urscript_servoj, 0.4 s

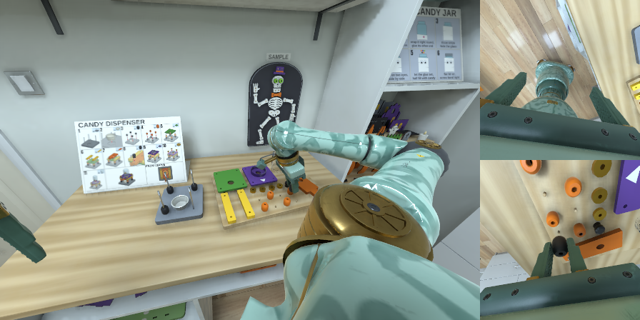R joints 105 119 -93 130 130 -136 16, 202 -548 100, -23 -22 -95, 70 -72 0, 25. L joints 141 15 -101 98 161 -105 111, 412 18 285, 0 0 -100, 0 -100 0, 110. Torso joints 262. Base. Head -60 32. Camera 143 -77 479, 43 -73 -53, -86 -51 0
servoj([1.8291, 2.0804, -1.6248, 2.2686, 2.2635, -2.3776, 0.2815]) # right
rq_move(197) # right
servoj([2.4529, 0.2632, -1.7550, 1.7079, 2.8074, -1.8253, 1.9345]) # left
rq_move(0) # left
set_torso([0.262])
set_base([0.000, 0.000, 0.0000])
set_head([-1.0392, 0.5546])

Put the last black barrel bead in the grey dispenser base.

servoj([1.9823, 2.0680, -1.6634, 2.2838, 2.2859, -2.2925, 0.0029]) # right
rq_move(217) # right
servoj([2.4520, 0.2632, -1.7552, 1.7080, 2.8065, -1.8246, 1.9341]) # left
set_base([0.000, 0.000, 0.0003])
